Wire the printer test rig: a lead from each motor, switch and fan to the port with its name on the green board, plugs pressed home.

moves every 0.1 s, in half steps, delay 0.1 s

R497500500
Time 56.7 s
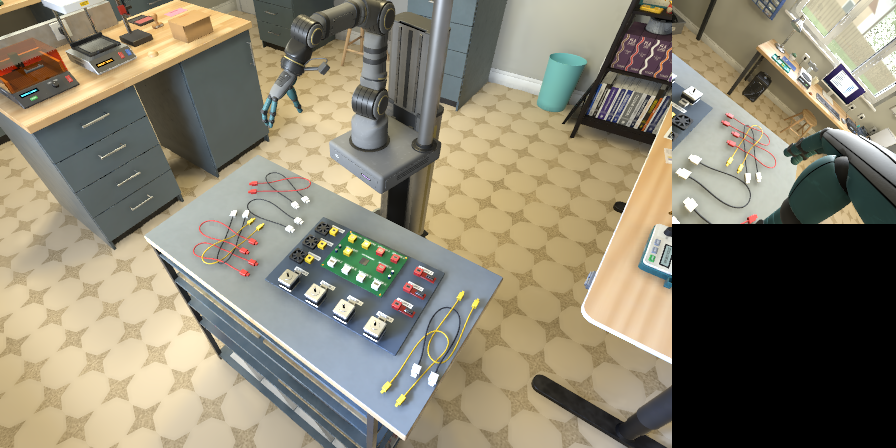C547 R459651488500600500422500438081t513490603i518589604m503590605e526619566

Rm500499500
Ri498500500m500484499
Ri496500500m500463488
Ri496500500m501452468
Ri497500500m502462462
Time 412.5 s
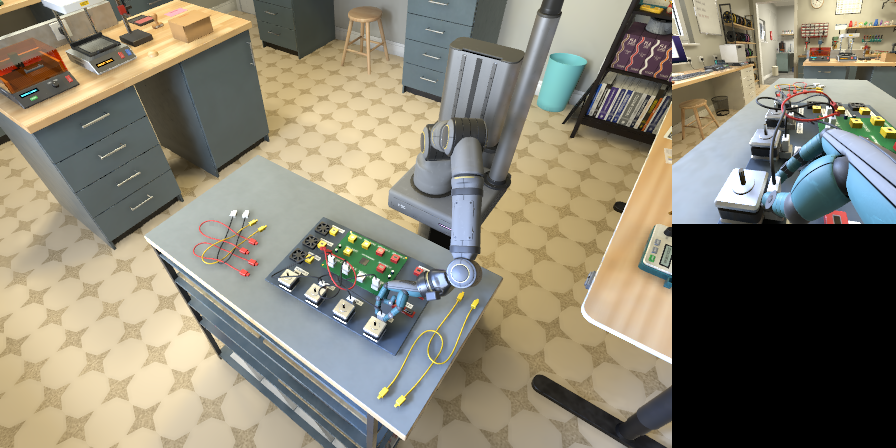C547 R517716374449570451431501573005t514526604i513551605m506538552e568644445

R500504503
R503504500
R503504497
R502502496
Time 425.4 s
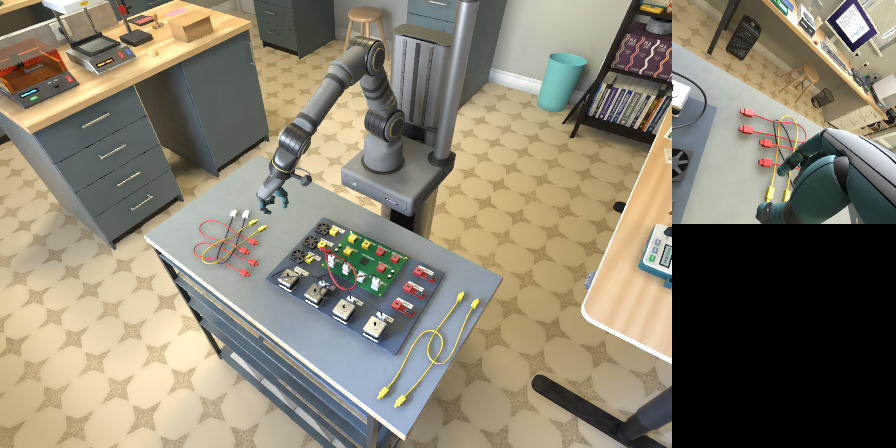C547 R453694442511599512407515465020t512517604i513561605m506536562e514623510

R592484419497468490500
R576486434497474493500
R554490452498482494500e508504484
R530494473499490496500
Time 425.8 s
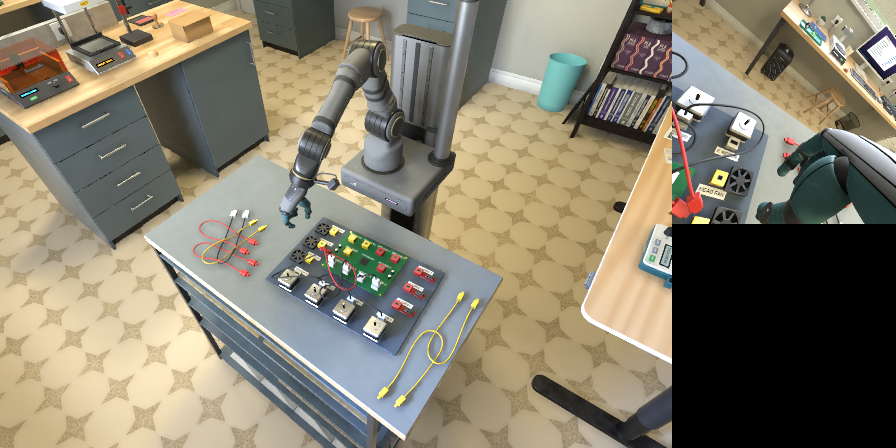C547 R469691428515598513417520448020t512517604i513561605m506536562e515624507

hold
R502498499499498498500
hold
hold
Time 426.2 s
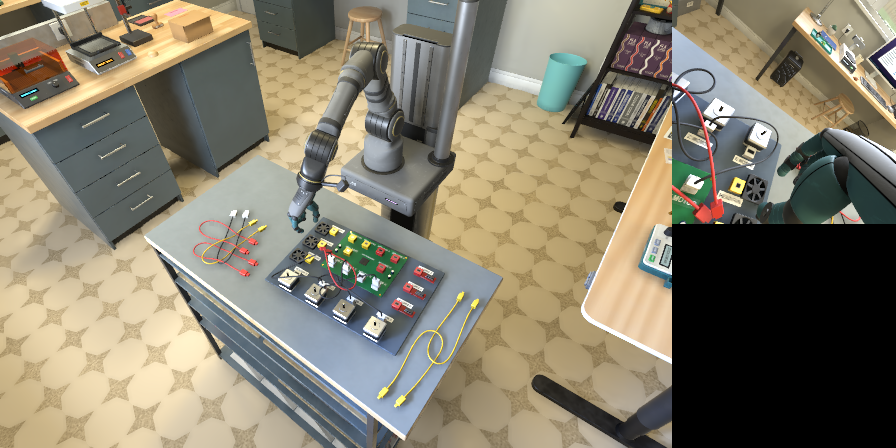C547 R473691424516598513420521444020t512517604i513561605m506536562e516624506

R498500501501500507500
R497500502504498515500
R495500504506496526500
R495498507507496535500
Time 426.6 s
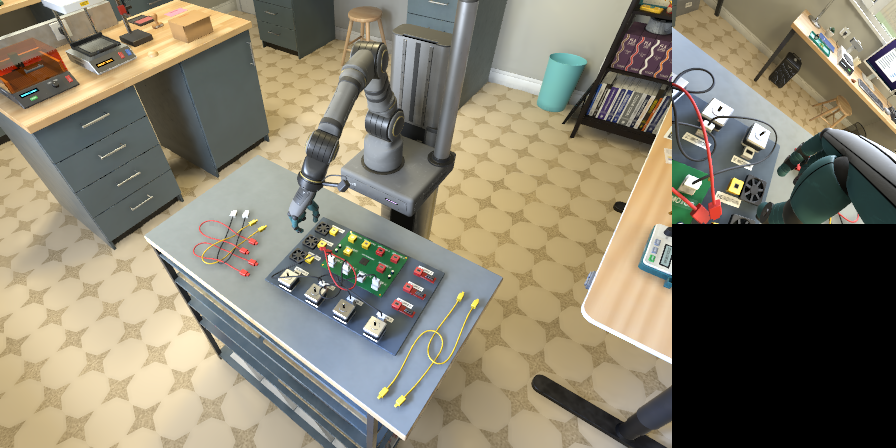C547 R473691424511598515419517443020t512517604i513561605m506536562e517624506

R493498508510496541500
R493498508511498545500
R493500508511498545500
R493500508511498545500
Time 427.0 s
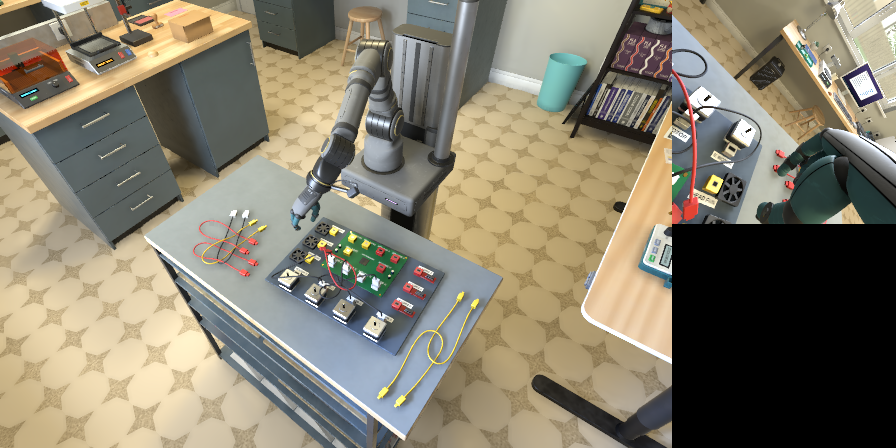C547 R471690426489598519419502442020t512517604i513561605m506536562e520623506

R495500509508496545500
R495500509507492543500
R495502509504488543500
R493502511502484542500
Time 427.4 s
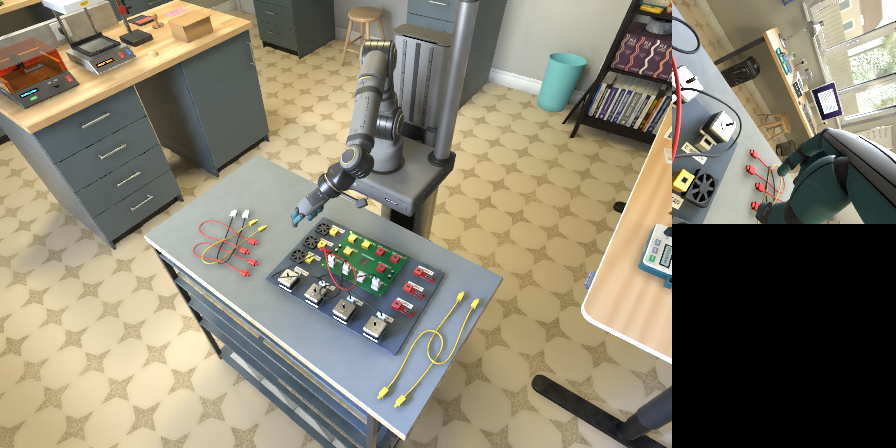C547 R470690427463590524422483440020t512517604i513561605m506536562e522623506

R493502511501484543500
R493502511498486542500
R492502509497486541500
R490502510496482539500
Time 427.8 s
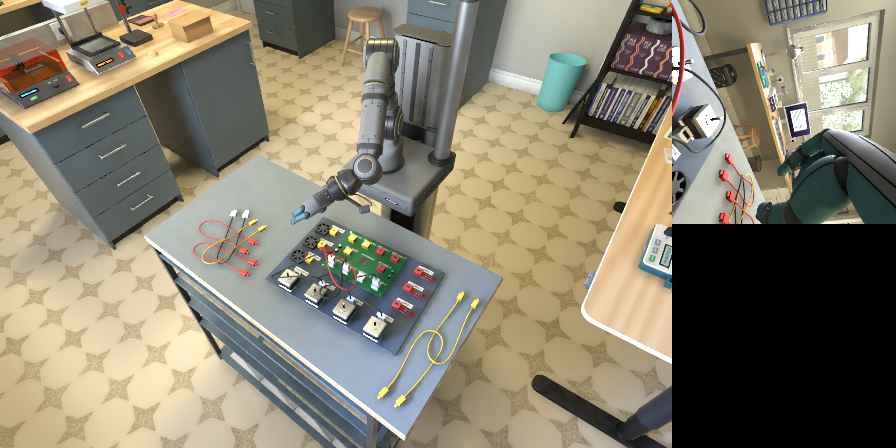C547 R468690429439577520435465433020t512517604i513561605m506536562e524622506

R490502513493478536500
R490502513492474535500
R488502514492472532500
R487502516491470530500
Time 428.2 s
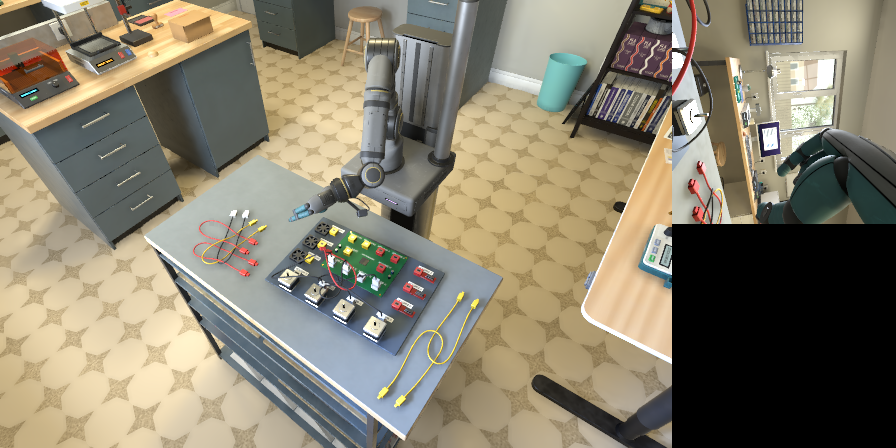C547 R466690431421561508453449428020t512517604i513561605m506536562e525622507

R487502516488470527500
R487502516486468524500
R484500518483464521500
R484500518483460514500
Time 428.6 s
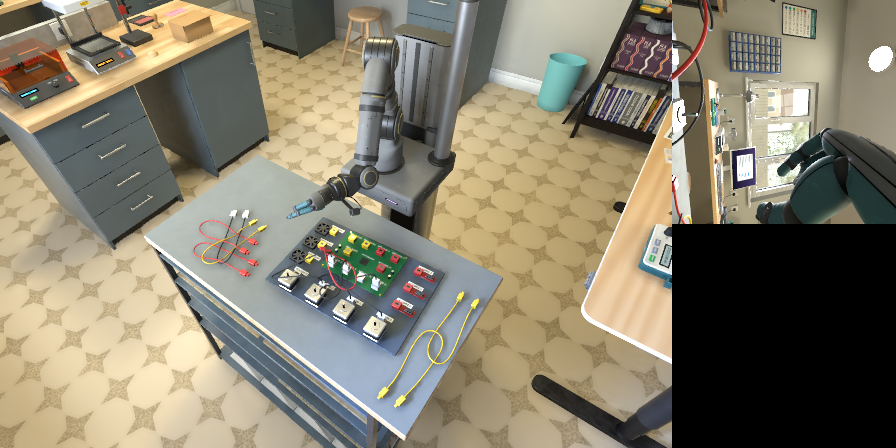C547 R464690433412546489477438425020t512517604i513561605m506536562e523622507

R482500519482458509500
R481500518484458505500
R479502519486458501500
R479502519486456496500
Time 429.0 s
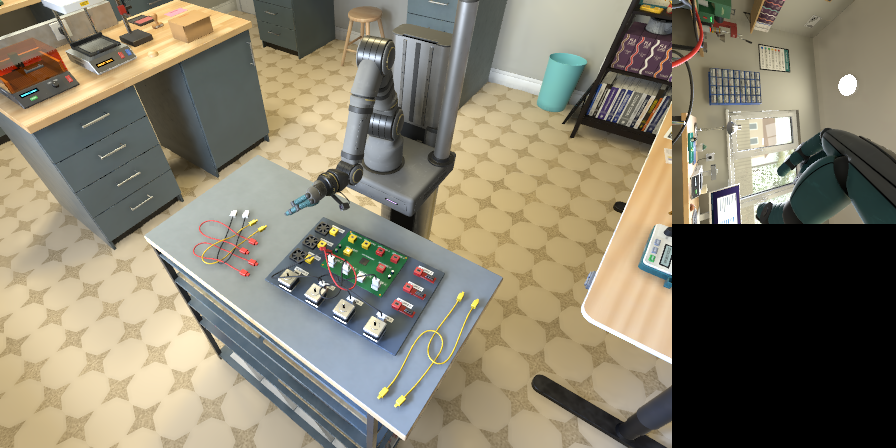C547 R461689435415537463500429430020t512517604i513561605m506536562e520622508

R479502519488456492500
R478502517490456490500
R480504516494456489500
R478504515498454488500
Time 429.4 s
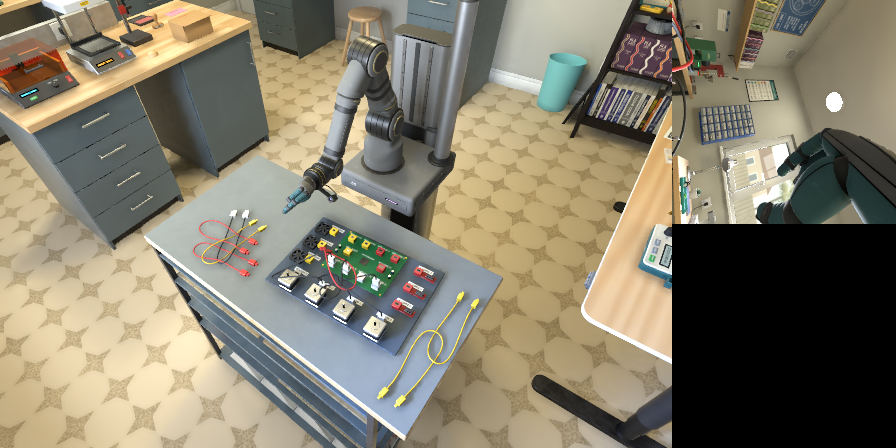C547 R458690438429536439514423437020t512517604i513561605m506536562e515623509

R480506513504454489500
R480506513507454489500
R482506512510456490500
R482506512511456488500
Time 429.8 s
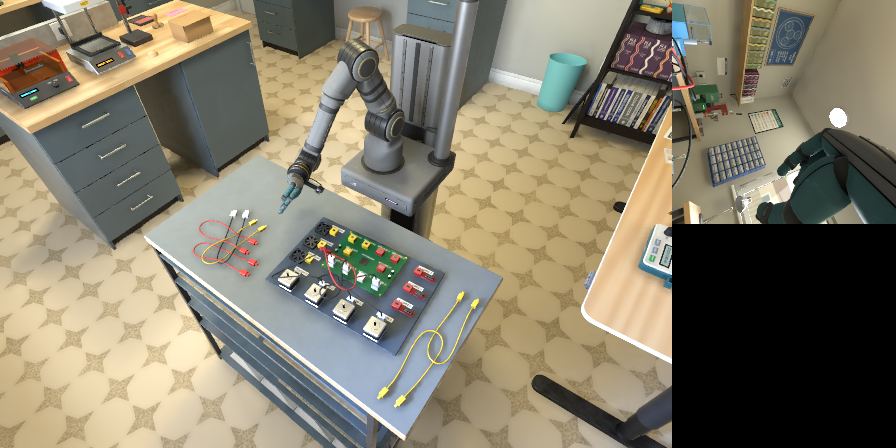C547 R455691440451541423526422442020t512517604i513561605m506536562e508625508

R483504511515458493500
R485504510519458495500
R486504508523460500500
R485504507527462502500
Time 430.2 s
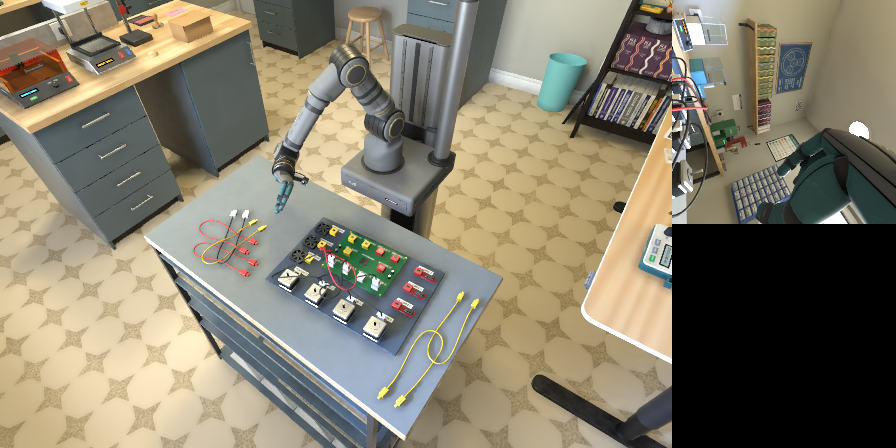C547 R453692441474550417537426444020t512517604i513561605m506536562e503628507

R485502507528464503500
R487502506529466505500
R488500504528466506500
R488502504529466508500
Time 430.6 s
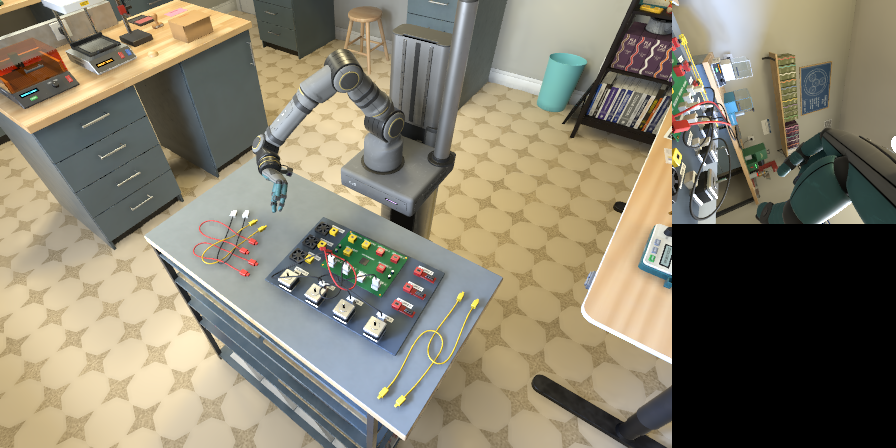C547 R451693443492563423551436443020t512517604i513561605m506536562e499631506

R488502504532468508500
R488502504535472508500
R491500502536476510500
R493500501537478511500
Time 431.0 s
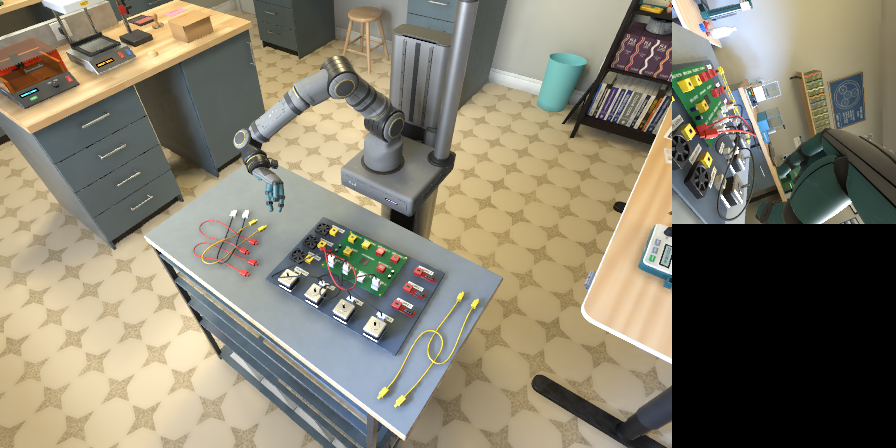C547 R449694444504578438567452443020t512517604i513561605m506536562e496635502

R493500501537480514500
R493500501538482516500
R493500501538482516500
R493502501540484514500
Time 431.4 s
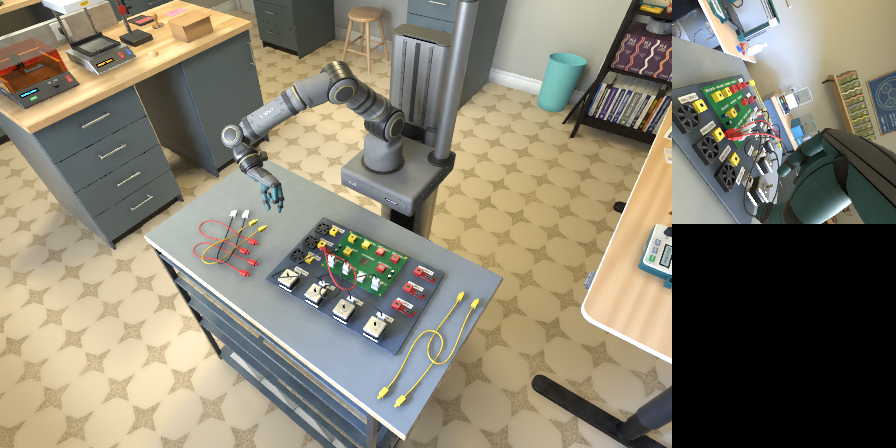C547 R448695445504589455576469443020t512517604i513561605m506536562e496636500

R493502501540486514500
R494502499538488516500
R496500501531490513500
R497502500523492510500
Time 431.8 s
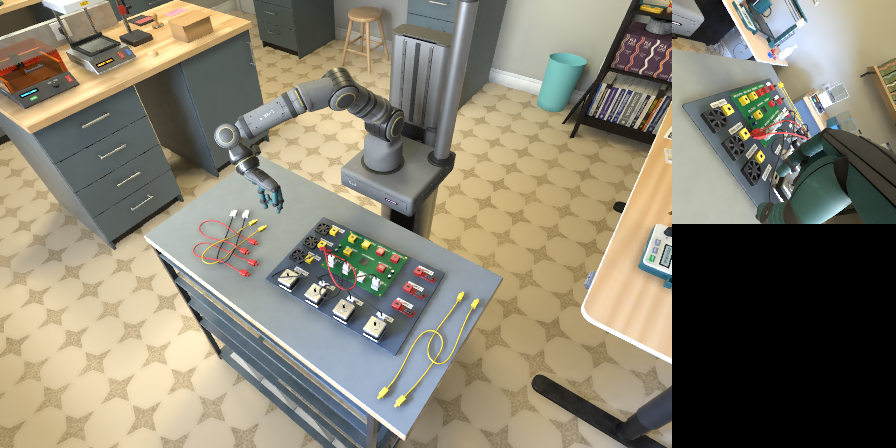C547 R447695446498598478583490445020t512517604i513561605m506536562e496638495

hold
hold
hold
hold
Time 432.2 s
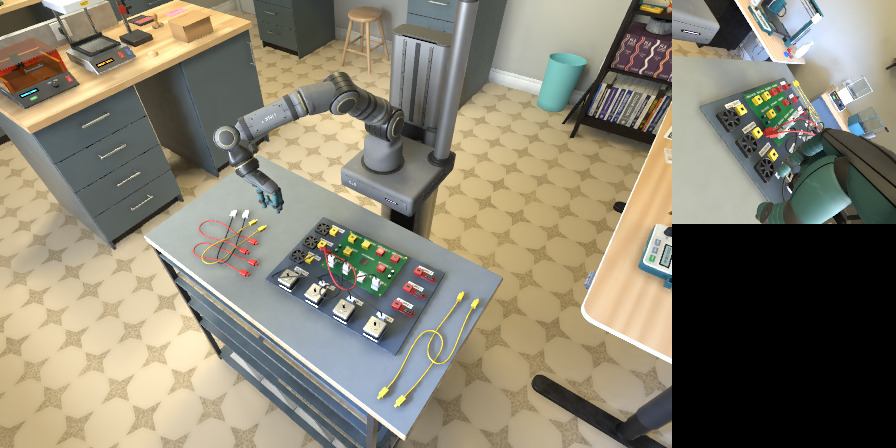C547 R447696446494599488585499448020t512517604i513561605m506536562e496640493

B500508500
B500521500
B500536500
B500548500
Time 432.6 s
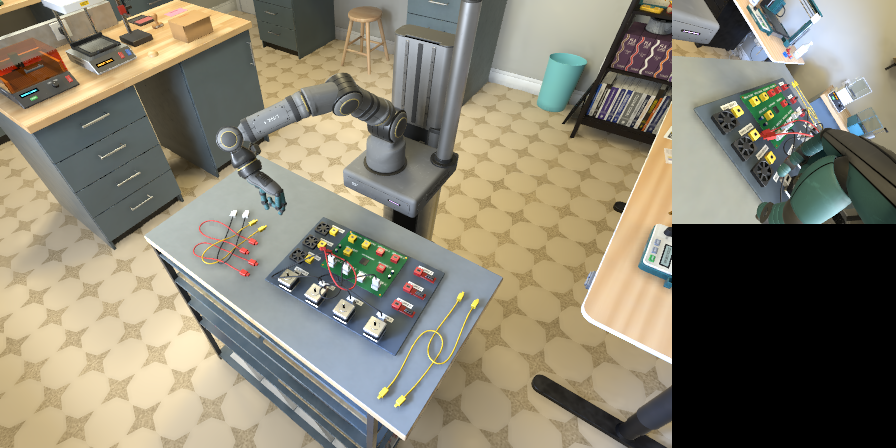C547 R452696442494599488585498448020t512517604i513561605m506536562e502640489

B500557500
B499563500
B499563500
B500560500
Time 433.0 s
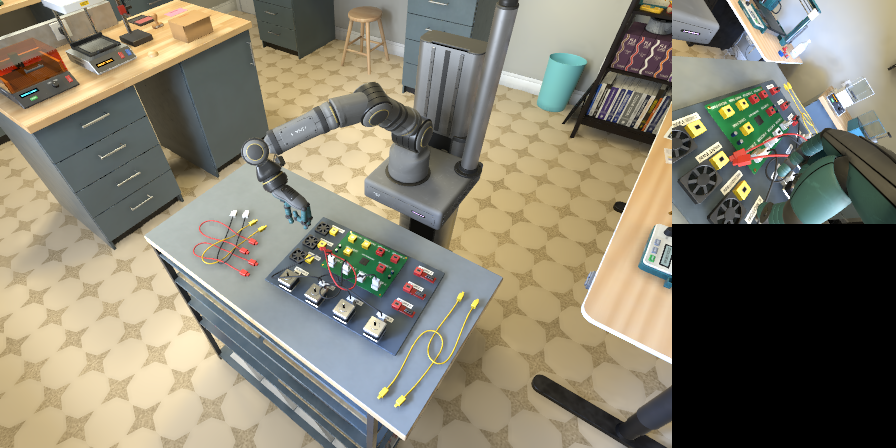C547 R469696429494599488585499448020t512517604i513561605m506536562e516640478

B500552500
R497500502 B500540500
B500526500
R494498505500500500500
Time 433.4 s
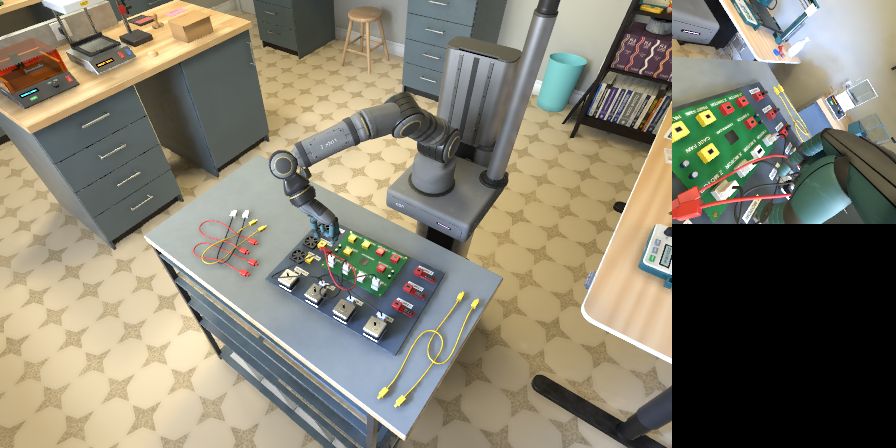C547 R485696416494599488585499448020t512517604i513561605m506536562e535640463

hold
R497500502
hold
hold
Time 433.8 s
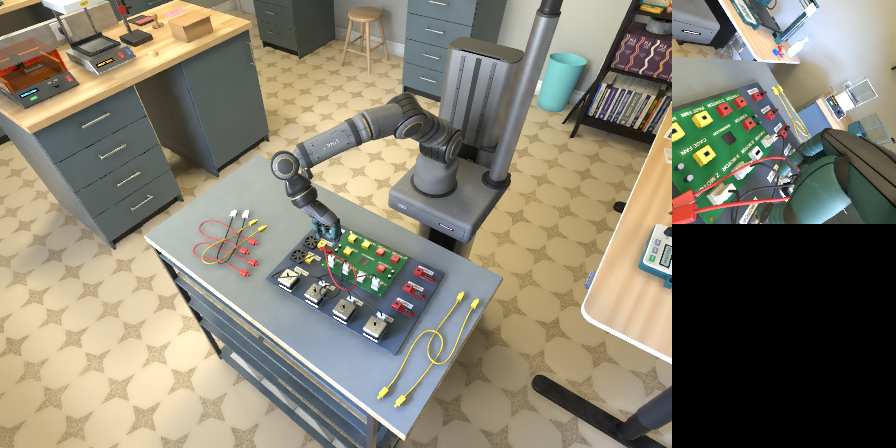C547 R485696416494599488585499448020t512517604i513561605m506536562e535640463

hold
Ri499501500
R500498503502494503500t501502500i500499500
R499498506505488506500t501511498i501490498m500500499
R499498511510478510500t500502500i500499500m499500500
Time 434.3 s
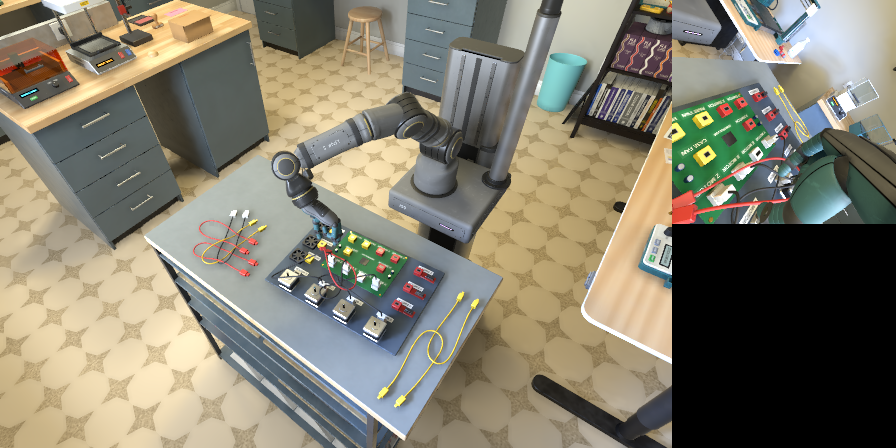C547 R485696416493599489586500449019t513518604i513561605m506536562e535640463

R500496516516470513500t501511498i501489498m500500499
R501496517520466515500t499496501i499504501m500500501
R501496517522464515500m500500501
R501504517525466516500t499494501
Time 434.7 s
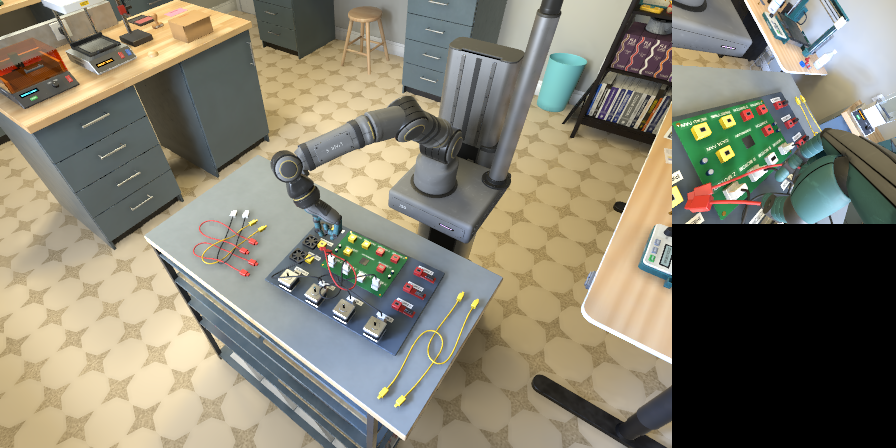C547 R485695419487599496593511466010t513524604i513555604m505536562e536641461

R500514516528468516500
R500530516529470518500
R501542514531474516500
R500546513526480513500
